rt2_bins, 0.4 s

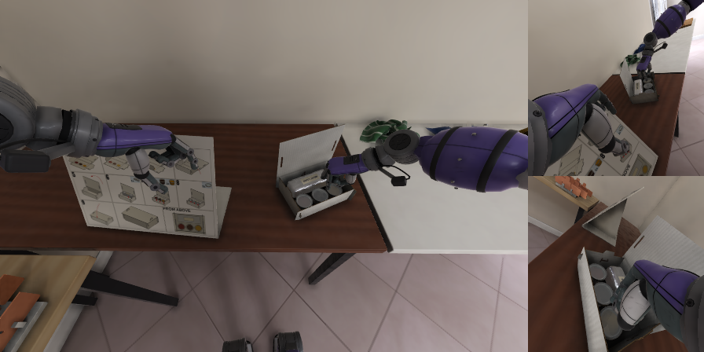R 480 -254 865, 3 8 -100, 37 93 9, 0, tips 21 44 80, 17 51 125, 6 43 75, -10 40 67. L 400 147 1057, -5 -20 -98, -70 71 -11, 38, tips 15 -10 124, 15 -83 125, 6 -43 74, -10 -40 66. Base. Head -5 50. Camera 155 -6 1331, 64 -6 -77, -9 -100 0

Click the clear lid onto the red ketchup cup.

0 122 148 116 128 128 128 255 128 128 128 128 128 128 128 128 128 128 128 128 128 128 128 128 128 128 153 128 128 128 128 128 128 128 128 128 128 128 128 128 128 128 128 128
